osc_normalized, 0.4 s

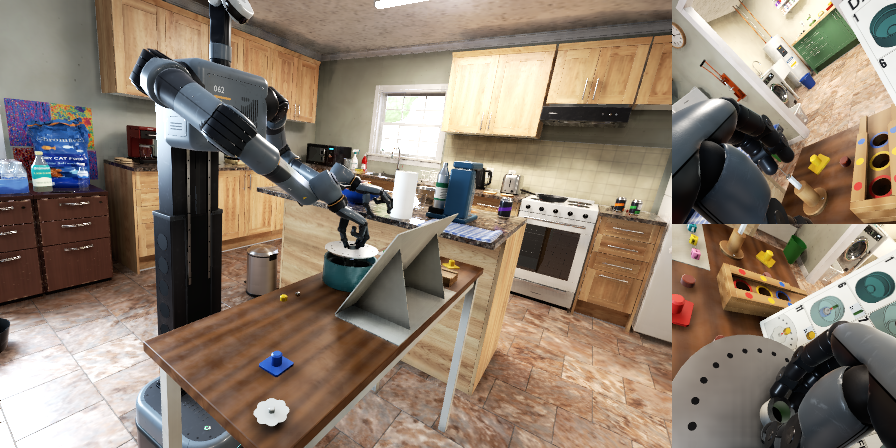R 463 197 134, 1 2 -100, 72 70 2, 19, tips 17 29 123, 25 65 125, 6 64 124, -14 43 57. L 433 458 201, 36 23 -90, -83 -36 -42, 50, tips 17 -14 124, 27 -80 125, 6 -80 125, -13 -40 66. Camera 955 -721 451, -51 83 -24, 84 54 9

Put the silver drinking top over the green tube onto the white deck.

[0.000, -0.004, -0.063, 0.000, 0.000, 0.000, 0.91, 0.000, 0.000, 0.000, 0.000, 0.000, 0.000, 0.000, 0.000, 0.000, 0.000, 0.000, 0.000, 0.000, 0.000, 0.000, 0.000, 0.000, 0.000, -0.05, 0.000, 0.000, 0.000, 0.000, 0.000, 0.000, 0.000, 0.000, 0.000, 0.000, 0.000, 0.000]
